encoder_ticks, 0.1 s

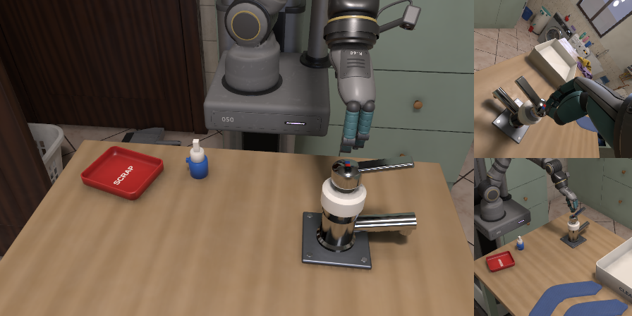R joints 98 -31 103 90 29 46 4, 530 183 184, 0 1 -100, 100 0 0, 0, tips 14 37 100, 17 48 102, 4 52 103. Torso joints 458. Camera 985 105 516, -76 -12 -63, -14 99 -3
3165,1697,3220,3075,2373,2571,2091,0,14,37,100,17,48,102,4,52,103,458

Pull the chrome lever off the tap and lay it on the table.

3029,1734,3140,3188,2343,2516,2113,23,13,22,105,18,57,106,4,57,106,458
